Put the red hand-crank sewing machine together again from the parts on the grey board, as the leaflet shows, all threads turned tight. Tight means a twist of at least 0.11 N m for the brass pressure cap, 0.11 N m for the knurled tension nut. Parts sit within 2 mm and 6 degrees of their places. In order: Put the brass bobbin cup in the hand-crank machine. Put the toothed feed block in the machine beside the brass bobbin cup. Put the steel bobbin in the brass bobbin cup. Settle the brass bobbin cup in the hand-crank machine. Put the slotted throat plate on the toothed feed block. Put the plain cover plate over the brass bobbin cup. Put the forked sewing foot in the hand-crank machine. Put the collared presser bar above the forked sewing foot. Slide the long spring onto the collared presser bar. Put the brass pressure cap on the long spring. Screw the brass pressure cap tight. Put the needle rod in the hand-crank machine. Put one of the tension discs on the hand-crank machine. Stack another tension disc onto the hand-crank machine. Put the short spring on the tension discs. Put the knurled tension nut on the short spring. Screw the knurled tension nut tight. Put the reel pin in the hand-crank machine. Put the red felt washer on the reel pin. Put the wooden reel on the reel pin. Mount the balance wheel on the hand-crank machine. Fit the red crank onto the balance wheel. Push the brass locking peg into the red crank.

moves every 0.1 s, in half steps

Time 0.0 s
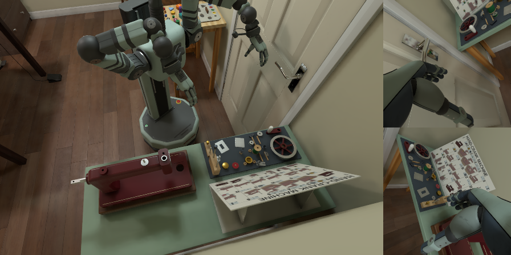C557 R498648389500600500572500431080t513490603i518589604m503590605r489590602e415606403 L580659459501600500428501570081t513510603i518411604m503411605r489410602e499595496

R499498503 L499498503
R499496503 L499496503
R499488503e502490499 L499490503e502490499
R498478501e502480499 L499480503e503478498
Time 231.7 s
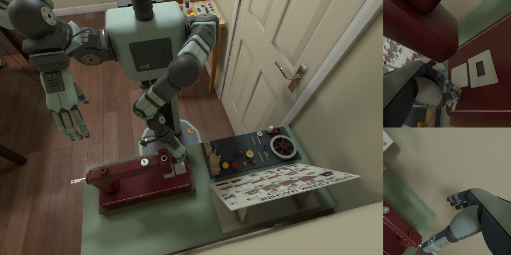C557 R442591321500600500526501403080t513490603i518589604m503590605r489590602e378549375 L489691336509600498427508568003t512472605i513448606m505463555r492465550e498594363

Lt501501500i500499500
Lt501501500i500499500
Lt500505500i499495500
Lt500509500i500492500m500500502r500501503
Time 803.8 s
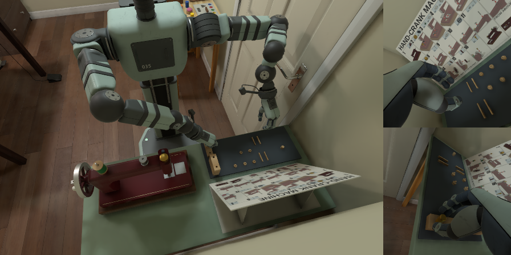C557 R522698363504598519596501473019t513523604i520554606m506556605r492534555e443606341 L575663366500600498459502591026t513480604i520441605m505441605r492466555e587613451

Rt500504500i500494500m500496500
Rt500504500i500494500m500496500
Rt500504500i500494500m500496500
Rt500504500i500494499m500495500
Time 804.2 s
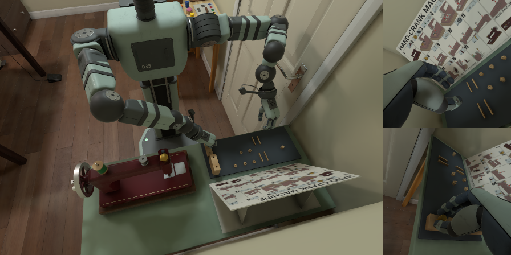C557 R522698363504598519596501473009t513528605i520547606m506551605r492534555e443606341 L575663366500600498459502591026t513480604i520441605m505441605r492466555e587613451

Rt500505500i500494499
Rt499500500i500496500m500495500
Rt500504498i500499499m500499499
Rt501509497i499498498m499498498r500500499
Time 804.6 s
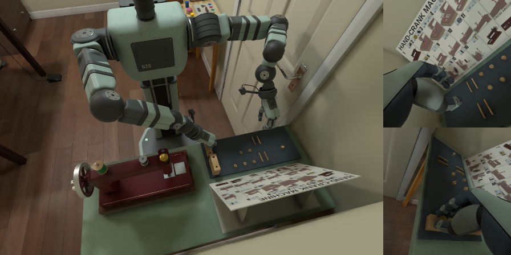C557 R522698363504598519596501473006t513528605i520544605m506549605r492534555e443606341 L575663366500600498459502591026t513480604i520441605m505441605r492466555e587613451

Rt501514496i499496498m499497498r500500497
R498500501m499495498
Rt501510497
Rt500509497m500493497r500500498
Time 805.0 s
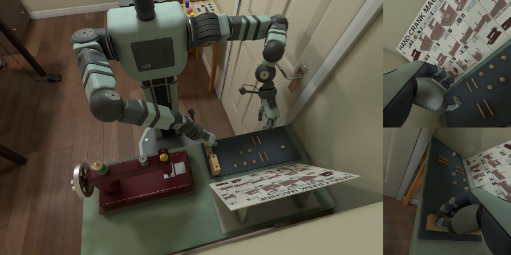C557 R522698363504598519596501473003t514531604i520543605m505550605r492534552e444606341 L575663366500600498459502591026t513480604i520441605m505441605r492466555e587613451

Rr500500498
Rr500500498
hold
R497496499r500500498
R497486499
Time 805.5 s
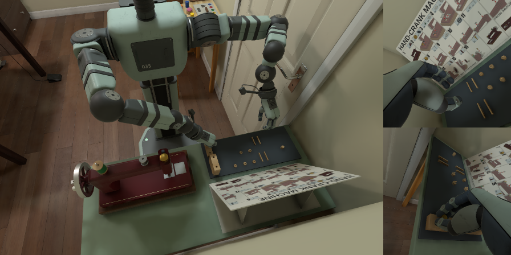C557 R522698363504598519596501473003t514531604i520543605m505550605r492534550e444606341 L575663366500600498459502591026t513480604i520441605m505441605r492466555e587613451

R498474501
R498466501r500501498
R497466502
R491466501
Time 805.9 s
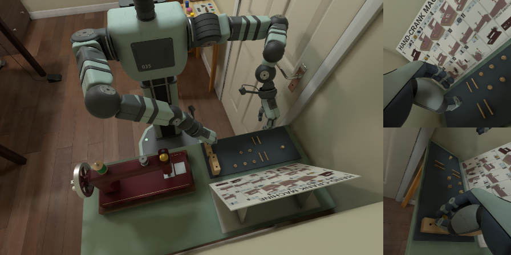C557 R522691363504598519596501473003t514531604i520543605m505550605r492535547e442601340 L575663366500600498459502591026t513480604i520441605m505441605r492466555e587613451

R483466499
R468462495t499509496r500501500
R454456492
R439448488
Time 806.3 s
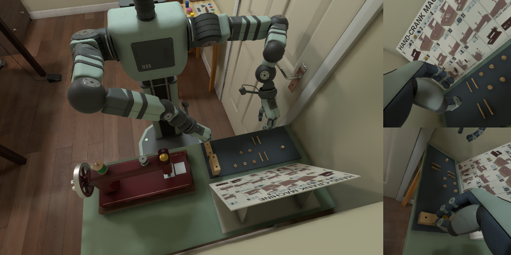C557 R514682361504598518596501473003t513531604i520543605m505550605r492535547e436593339 L575663366500600498459502591026t513480604i520441605m505441605r492466555e587613451

R427442484e424454491
R421438483e412454494
R417440481
R416442479
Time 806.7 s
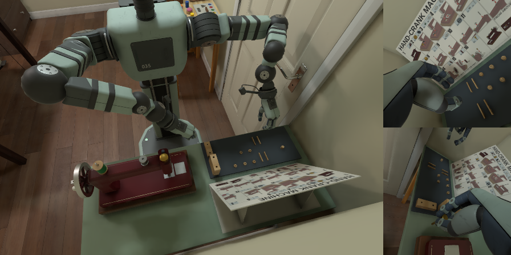C557 R497669356504598518596501473002t513531604i520543605m505550605r492536547e417582338 L575663366500600498459502591026t513480604i520441605m505441605r492466555e587613451

R415444477503504501500
R416446474500508500500
R415448473500510500500
R415450473500512500500
